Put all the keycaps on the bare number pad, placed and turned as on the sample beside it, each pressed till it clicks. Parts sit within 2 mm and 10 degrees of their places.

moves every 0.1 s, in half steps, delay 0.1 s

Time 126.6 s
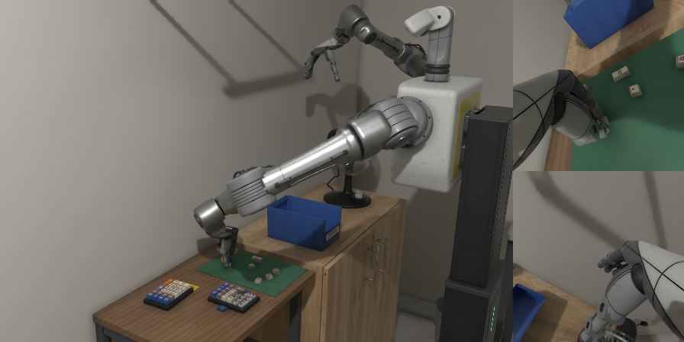C518 R560569748500600500420500560103t509490633i525612635m507613635r489613631e650556777 L479708660500600500465500406004t516464635i517436636m507453577r489456569e499615568

L508476455500470500500i501506498m500500497e500470446
L513480422500450500500t500494498r500499498e525490400
L517482398500434500500e561524363
L520482387503424501500e589548358
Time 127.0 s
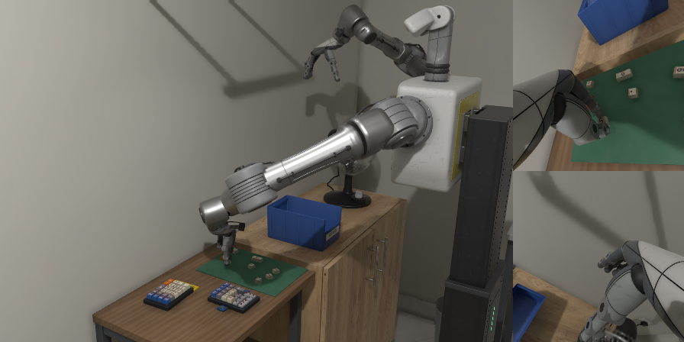C518 R560569749500600500420500560103t509490633i525612635m507613635r489613631e650556777 L480703651500600499487499401003t516464635i517436636m507453574r489456566e501610554

L519484385503422501500e606554371
L518490385501422502500
L515498387499422503500
L514504390499424503500
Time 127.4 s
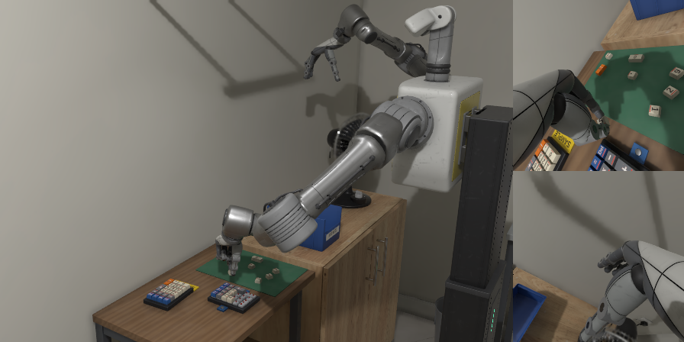C518 R560568748500600500420500560103t509490633i525612635m507613635r489613631e650556777 L484699627501600500542500409003t516464634i517436636m507453573r489455565e522620526

L512508398498432501500
L509512424498448501500
L506512452498468501500
L504508476498484501500
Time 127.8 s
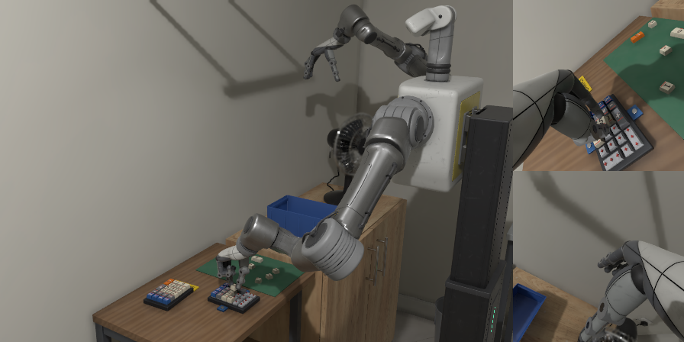C518 R560568748500600500420500560103t509490633i525612635m507613635r489613631e650556777 L486700607501600501580500439003t516464634i517436636m507453573r489455565e544628513

L502504492
hold
hold
L501502502498498501500
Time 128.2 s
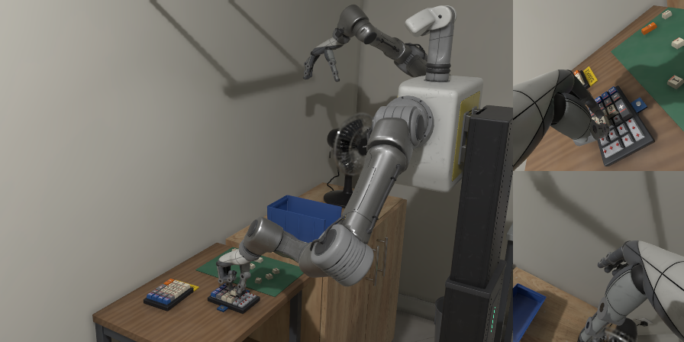C518 R560569748500600500420500560103t509490633i525612635m507613635r489613631e649556777 L487702604500600500584500445003t516464634i517436636m507453573r489455565e547630513

L502506503498496501500
L501508502
L501506502
L502504499
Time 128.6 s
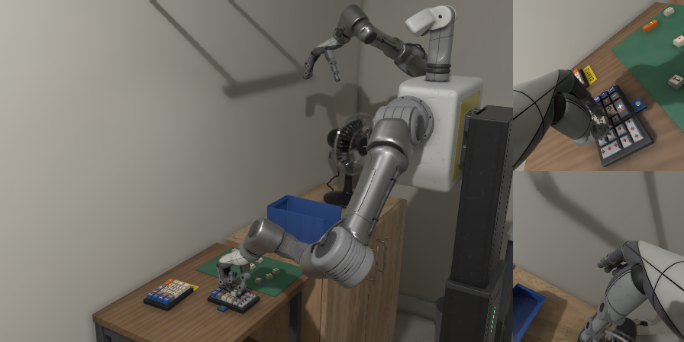C518 R560569748500600500420500560103t509490633i525612635m507613635r489613631e649556777 L487703604500600500585500447003t516464634i517436636m507453573r489455565e548632514

Lt500495499i500504499
Lt500498500i500501500
L502502499t500501500i500499500
hold
